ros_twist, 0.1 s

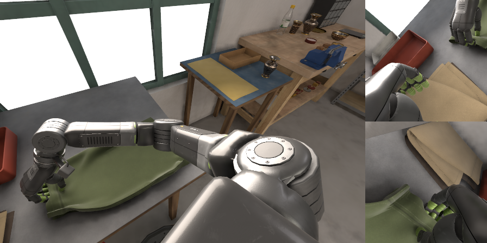R 471 68 17, 0 -4 -100, 6 100 -4, 18, tips 16 34 123, 21 66 125, 4 67 125, -12 66 122, -28 68 109. L 413 312 151, 0 0 -100, -87 50 0, 62, tips 15 -9 125, 21 -85 126, 4 -86 125, -12 -86 122, -28 -88 109. Base. Head -48 45. Camera 85 -58 556, 41 -53 -74, -74 -67 6

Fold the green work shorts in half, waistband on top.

right_twist: {linear: {x: 0.003, y: -0.013, z: -0.003}, angular: {x: 0.00, y: 0.00, z: 0.00}}
right_gripper: {position: 0.005}
right_thumb: {thumb_x: 0.009, thumb_y: 0.107, thumb_z: -0.041}
right_index: {index_x: 0.000, index_y: -0.058, index_z: -0.020}
right_middle: {middle_x: 0.000, middle_y: -0.035, middle_z: -0.019}
right_ring: {ring_x: 0.000, ring_y: 0.000, ring_z: 0.000}
right_little: {little_x: 0.000, little_y: 0.000, little_z: 0.000}
left_twist: {linear: {x: 0.000, y: 0.000, z: 0.000}, angular: {x: 0.00, y: 0.00, z: 0.00}}
left_gripper: {position: 0.062}
left_thumb: {thumb_x: 0.000, thumb_y: 0.000, thumb_z: 0.000}
left_index: {index_x: 0.000, index_y: 0.000, index_z: 0.000}
left_middle: {middle_x: 0.000, middle_y: 0.000, middle_z: 0.000}
left_ring: {ring_x: 0.000, ring_y: 0.000, ring_z: 0.000}
left_little: {little_x: 0.000, little_y: 0.000, little_z: 0.000}
cmd_vel: {linear: {x: 0.000, y: 0.000}, angular: {z: 0.00}}
head: {pan: 0.00, tilt: 0.00}
